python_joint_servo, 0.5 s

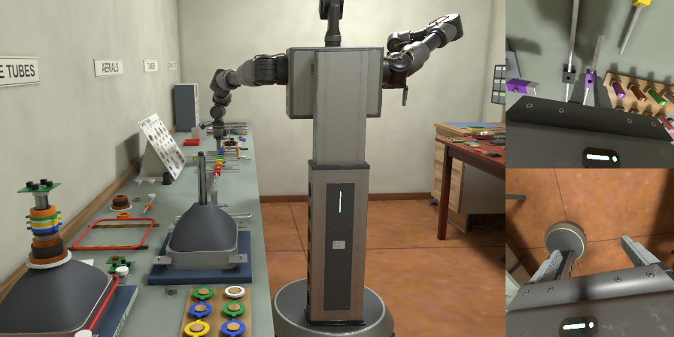R joints 136 53 -128 132 -73 19 156, 398 -358 313, 0 -1 -100, 11 -99 1, 110. L joints 83 35 -117 42 -63 19 13, 614 497 57, 0 0 -100, 100 0 0, 17. Torso joints 758. Base. Camera -1772 338 516, 97 -1 -23, -1 -100 -2
right.servo_j([2.366, 0.918, -2.234, 2.299, -1.278, 0.338, 2.729])
right.gripper.move(0.110)
left.servo_j([1.444, 0.612, -2.050, 0.725, -1.104, 0.324, 0.220])
left.gripper.move(0.017)
torso.move(0.758)
base.move(0.000, 0.000, 0.000)

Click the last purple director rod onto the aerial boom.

right.servo_j([2.373, 0.917, -2.236, 2.299, -1.278, 0.344, 2.730])
left.servo_j([1.659, 0.865, -1.967, 1.293, -1.267, 0.142, 0.440])
left.gripper.move(0.000)
torso.move(0.756)
